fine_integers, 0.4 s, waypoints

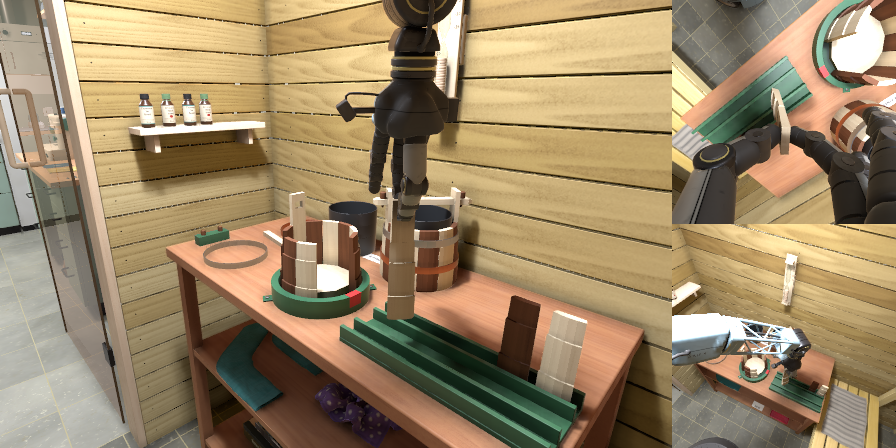R 390 -640 1034, 10 1 -100, 98 20 10, 3, tips 0 -14 175, 30 97 176, 0 12 178, -30 96 175. Camera -203 -622 1191, 94 14 -31, 14 -99 0
39032,-64003,103420,19434,23806,1073,340,0,-1439,17535,3034,9741,17562,0,1231,17758,-3035,9641,17531

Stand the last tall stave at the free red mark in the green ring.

46566,-57800,103201,13802,27649,1423,0,0,-129,17011,3034,9749,17557,0,-832,16779,-3034,9618,17563
